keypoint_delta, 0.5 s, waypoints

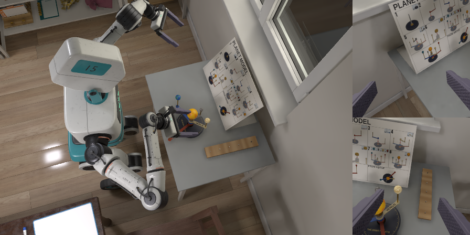R 103 1323 474, 72 67 21, 28 0 -96, 100. L 47 1380 1001, 72 68 -17, -20 -4 -98, 128. Base. Camera 1646, 2 93 35, 100 -3 0

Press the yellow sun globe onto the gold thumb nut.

done
